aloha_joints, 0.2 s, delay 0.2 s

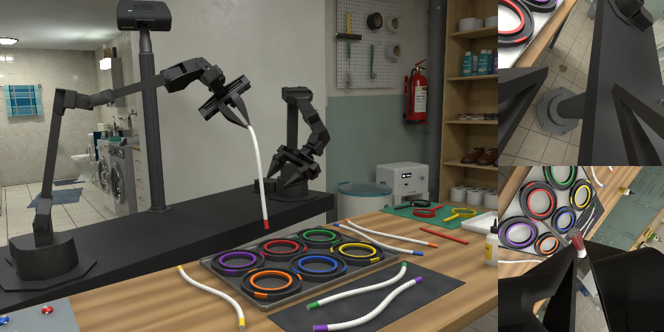R joints 70 13 61 -35 81 111, 336 -47 321, 66 16 -73, 46 68 57, 8. L joints 36 8 108 61 60 102, 315 96 145, -23 -77 -60, -95 3 32, 66. Camera 1037 -723 372, -71 69 -16, 70 71 -4
[0.626, 0.144, 1.880, 1.062, 1.045, 1.780, 1.00, 1.225, 0.233, 1.062, -0.617, 1.410, 1.936, 0.12]

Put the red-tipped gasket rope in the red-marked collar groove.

[0.626, 0.144, 1.880, 1.062, 1.045, 1.780, 1.00, 1.236, 0.263, 1.018, -0.623, 1.429, 1.940, 0.00]
